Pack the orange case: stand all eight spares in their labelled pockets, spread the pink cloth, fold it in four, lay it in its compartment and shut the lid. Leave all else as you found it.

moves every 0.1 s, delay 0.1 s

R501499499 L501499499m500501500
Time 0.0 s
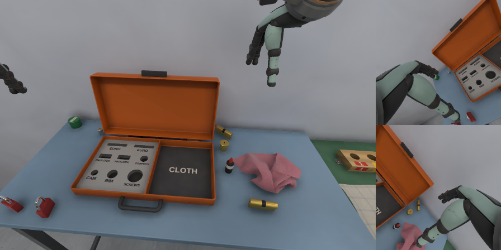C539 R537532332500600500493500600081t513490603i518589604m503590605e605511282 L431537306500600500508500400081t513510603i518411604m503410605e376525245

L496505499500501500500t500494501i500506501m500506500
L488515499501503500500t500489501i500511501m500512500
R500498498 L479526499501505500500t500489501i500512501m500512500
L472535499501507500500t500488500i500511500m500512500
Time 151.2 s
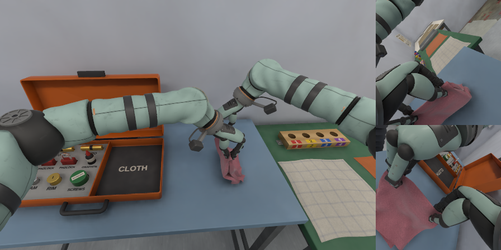C540 R529597357507600500401507492000t512530605i518542605m503543605e592552302 L531597332513599501401513492000t512469605i518458606m503457606e436551300

R462531496501500494500 L461531496501500487500
R462529496501500494500 L462530496500501488500
R467523496501500494500 L466525497500501488500
R472517497501500494500 L470519497501500487500
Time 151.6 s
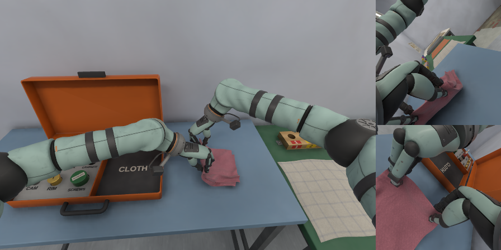C539 R512611355516599501402516492000t512530605i518542605m503543605e578557307 L514611331532595503406532493000t512469605i518457606m503457606e416570292

R476513497501500494500 L475515497501500488500
R479510497501500494500 L479512497501500490500
R488505497 L488506498500500494500
R497501498 L496501499500500498500
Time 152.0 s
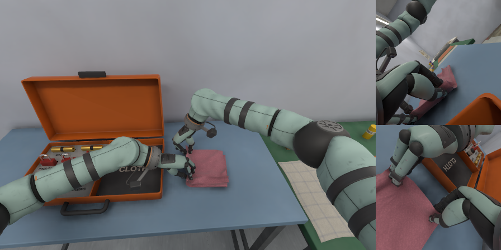C539 R501618355526597502404526492000t512530605i518542605m503543605e565560309 L503618330548587504413549493000t512469605i518457606m503457606e407586281

R501499499
hold
L501499499
hold
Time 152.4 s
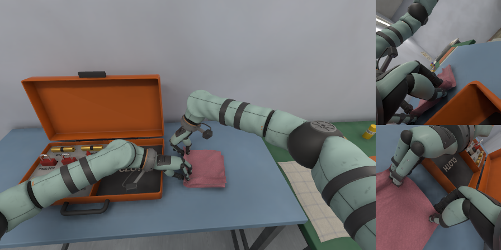C539 R500619355526597502404526492000t512530605i518542605m503543605e563560309 L502619330550586504414550493000t512469605i518457606m503457606e406588280

Rt505534482i497478488m501490494 Lt505465481i497522488m502511493
Rt503518492i499493495m501500497 Lt503482492i499507496m501501497
Rt501498499i500510500m500512500 Lt501503498i500489500m501489499
Rt500490500i500517501m499514500 Lt501512500i500486500m501486500
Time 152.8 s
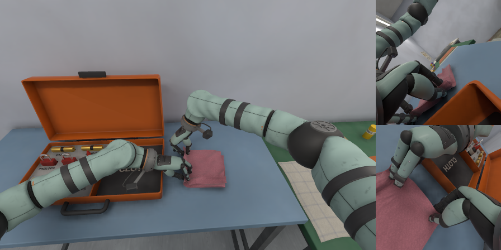C539 R500619355526597502404526492000t512530604i518543606m505544605e564560309 L502619330550587504414550493000t511468605i518457606m501457605e407588280

Rt500486500i500516499m498514500 Lt501515500i499484499m502485500
Rt500489501m499508500 Lt500512501i499490500m501491501
Rt500495500i500503499m499503500 Li500496500m501497501
Rt500499500 Lt500506501
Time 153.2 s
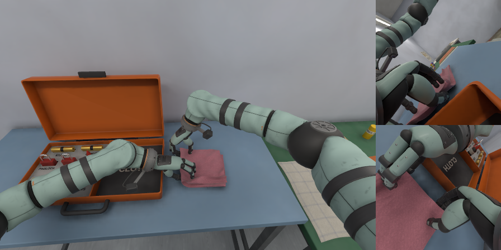C539 R500619355526597502404526492026t512520604i518559605m503559605e564560309 L502619330550586504414550493023t513476604i518441605m503441605e406588280

R499495500500500501500t500495500i500504500m500504500 L499494497500500502500t500511501i500496500m500497500
R498489501500500502500t500490500i500510500m500510500 L497485495500500506500t500519501i500491500m500491500
R497482502500500503500t500489500i500510500m500511500e497492501 L495477493499500509500i500489500m500489500e491466512
R496476503500500505500e497489501 L494474493499500511500t500507500
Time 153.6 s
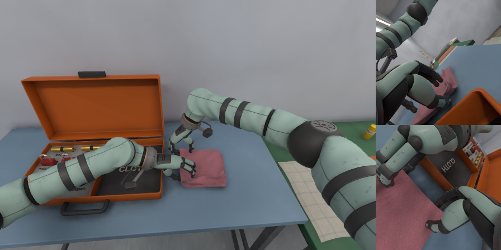C539 R500617355525597502403525492035t512516604i518563605m503563605e564559309 L501616329546589504412547493036t513486605i518437605m504438606e405583281

R498473503500502506500 L495476495499500513500
R503474502500505507500 L496479496499500514500t500498500
R506478500500506507500 L496482497499500515500
R507482499500505505500 L496483498499500514500
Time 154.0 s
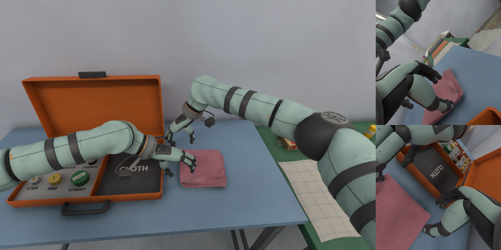C539 R499607357516599501401516496050t512508604i518570605m503571605e566554309 L498607327529596503405529492051t512493605i518429605m504430606e403566286

R505488499500503504500 L497486499499500511500
hold
R500498499
hold
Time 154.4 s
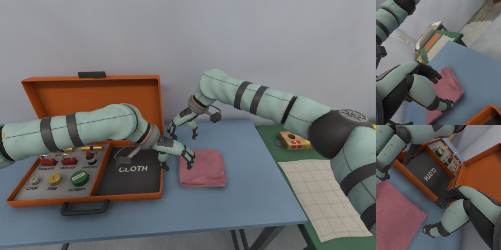C539 R500602357510599500401510500050t513508604i518570605m503571605e571553309 L496602327514599501401514492050t513492605i518429605m504430606e404556289

hold
hold
hold
R502498499 L502498498
R502499499 L503498498
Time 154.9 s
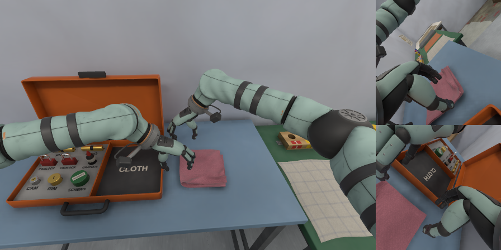C539 R500602357510599500401510500050t513508604i518570605m503571605e571553309 L496602327514599501401514492050t513492605i518429605m504430606e405556289

hold
R501498498
hold
R500499498t500501500m501499500 L501500499t500499500i500501500m500501500
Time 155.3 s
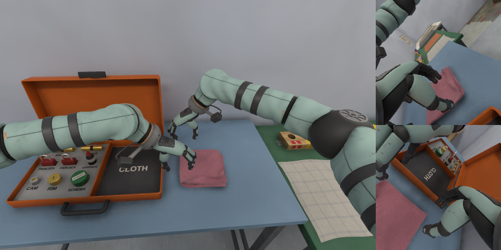C539 R501602357510599500401510500050t513508604i518570605m503571605e571553308 L497602327514599501401514492050t513492605i518429605m504430606e405556289

R501508494 L507507499500500501500t500495500i500503500m500502499
R501518490m500499500 L514516500500500503500t500499500i500501500m500501500
R501521490 L515520501
R502520493 L512520500500500502500
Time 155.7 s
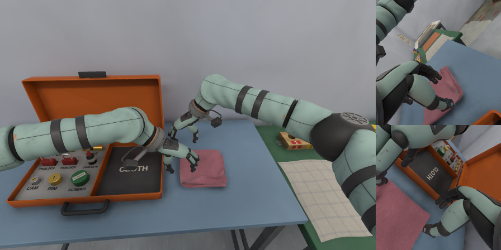C539 R501606355511599500401511500049t513509604i518570605m504570605e573555308 L500606327512599501401512492046t513490605i518431605m504431605e409557291

R501518495 L506519499
R500517496 L503518499
R500517497 L501518499
R500516499 L500517499
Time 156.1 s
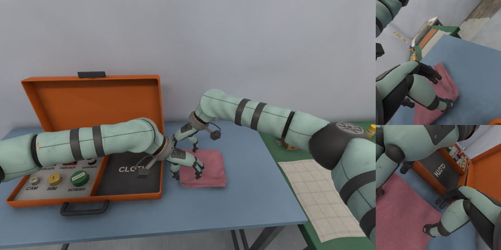C539 R501615353511599500401511500049t513509604i518570605m503570605e574560307 L503615327510599500401510492048t512491605i518431605m504431606e412563292

R500510499 L500511498
hold
Ri500500501
Ri500500501
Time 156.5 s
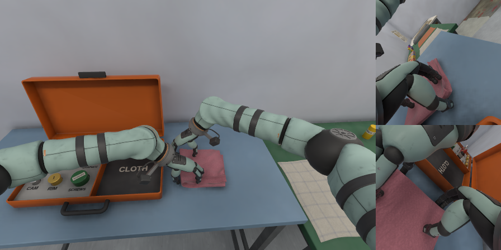C539 R501620353510599500401510500048t513509604i518570605m503569605e573563308 L503620327510599501401510492048t512491605i518430605m504431606e413566292

Rt500506501i500495501m500495501 Lt501496500i500505500m500506500
Ri500495500
Rt500505500m500495500 Lt501495500i500505500m500506500
Rt500504500i500495500m500494500 Li500505500m500506500
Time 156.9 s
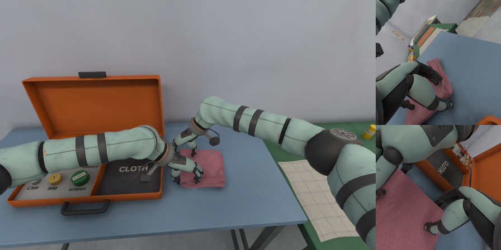C539 R501620353510600500400510500041t513513605i518568606m503566606e573564308 L503620328510599501401510492043t512490605i518434605m504436606e413566292

Rt500504500i500495500m500494500 Lt501495500i500505500m500506500
Rt500504500i500495500m500495500 Li500505500m500506500
Rt500504500i500494500m500494500 Lt500495500i500506500m500506500
Rt500505500m500494500 Lt500495500i500506500m500506500
